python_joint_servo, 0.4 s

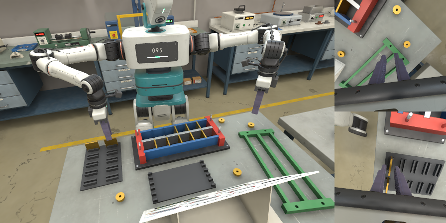R joints 101 57 -106 116 -87 81 -42, 407 -248 899, 0 1 -100, 98 17 0, 23. L joints 126 74 -118 105 100 -94 85, 408 410 983, 0 0 -100, -84 55 0, 23. Torso joints 344. Base. Camera 1039 -2 1464, -81 3 -59, 7 100 -4
right.servo_j([1.767, 0.992, -1.846, 2.021, -1.517, 1.422, -0.735])
right.gripper.move(0.023)
left.servo_j([2.194, 1.300, -2.068, 1.833, 1.749, -1.637, 1.488])
left.gripper.move(0.023)
torso.move(0.344)
base.move(0.000, 0.000, 0.000)

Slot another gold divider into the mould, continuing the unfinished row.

right.servo_j([1.714, 0.986, -1.866, 2.015, -1.571, 1.373, -0.729])
